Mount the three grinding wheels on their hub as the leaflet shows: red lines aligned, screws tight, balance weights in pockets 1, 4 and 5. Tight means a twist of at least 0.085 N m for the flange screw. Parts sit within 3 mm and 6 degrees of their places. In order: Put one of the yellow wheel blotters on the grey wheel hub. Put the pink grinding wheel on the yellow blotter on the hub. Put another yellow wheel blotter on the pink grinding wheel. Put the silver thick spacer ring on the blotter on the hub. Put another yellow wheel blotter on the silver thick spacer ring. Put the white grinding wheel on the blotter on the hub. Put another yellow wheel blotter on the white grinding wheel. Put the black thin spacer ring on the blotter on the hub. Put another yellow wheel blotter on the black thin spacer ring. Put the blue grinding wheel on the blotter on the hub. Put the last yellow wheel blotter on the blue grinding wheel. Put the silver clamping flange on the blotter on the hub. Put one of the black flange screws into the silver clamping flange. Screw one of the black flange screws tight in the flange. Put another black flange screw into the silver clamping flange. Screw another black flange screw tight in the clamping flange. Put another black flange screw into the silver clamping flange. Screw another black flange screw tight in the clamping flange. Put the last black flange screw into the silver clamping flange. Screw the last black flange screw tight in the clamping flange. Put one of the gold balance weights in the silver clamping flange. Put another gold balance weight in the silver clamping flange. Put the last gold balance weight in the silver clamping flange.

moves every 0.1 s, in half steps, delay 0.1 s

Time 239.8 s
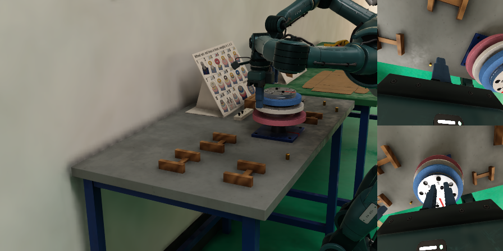C518 R576603699500600500552500585019e633525743 L556610644500600500549500587000e564553569

R462502584502436500500
R463508582502436500500
R464514576500438500500
R466526570500438500500
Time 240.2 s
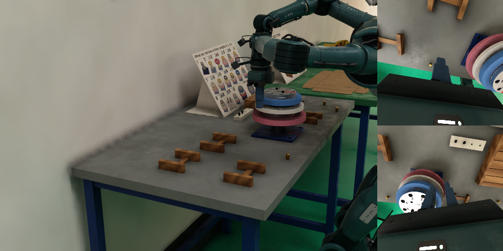C518 R568604716500600500509500600023e634533750 L556610644500600500549500587000e564553569

R469536566502436500500
R472550561502436500500
R474560555502436500500
R475568553502436500500
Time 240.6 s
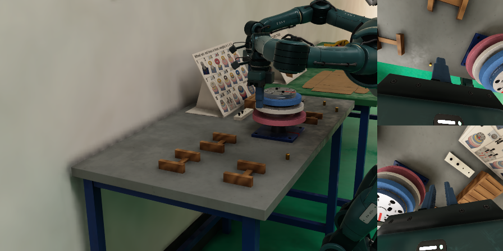C518 R561613730500600500464500593023e632542753 L556610644500600500549500587000e564553569

R475572551500436500500
R475572549500438500500
R477572547502440502500
R483570540502450502500
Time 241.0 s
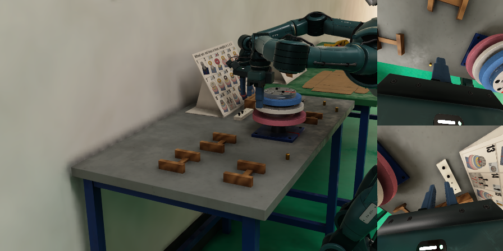C518 R556628740500600500427500568023e629554753 L556610644500600500549500587000e564553569

R486564530502462500500
R492546517500478500500
R495530507500490500500
R498514502
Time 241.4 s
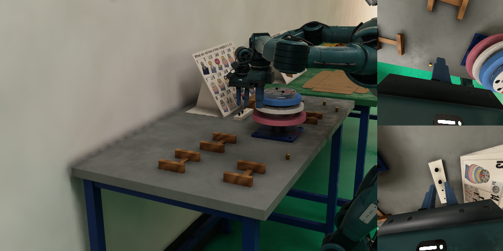C518 R554639746500600500413500549023e626564751 L556610644500600500549500587000e564553569

hold
hold
R502504500
R502510498
R502518498
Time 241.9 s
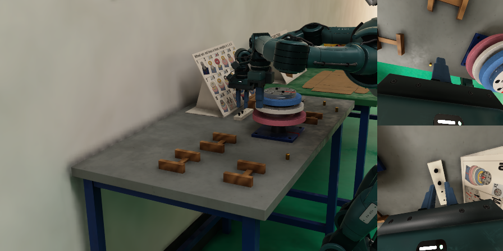C518 R554641746500600500413500549023e626565751 L556610644500600500549500587000e564553569

R500522498
R500520498
R500514498
hold
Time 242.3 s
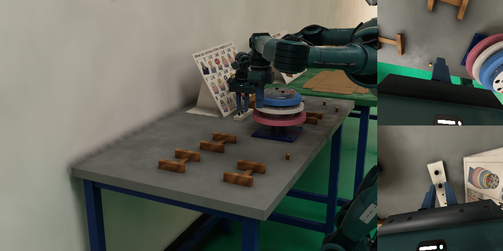C518 R554645745500600500413500549023e626568750 L556610644500600500549500587000e564553569

hold
R500500500500500500478
hold
hold
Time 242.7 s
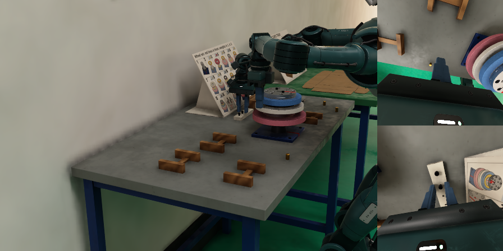C518 R554646745500600500413500549023e626568750 L556610644500600500549500587000e564553569

hold
hold
hold
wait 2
R502492500
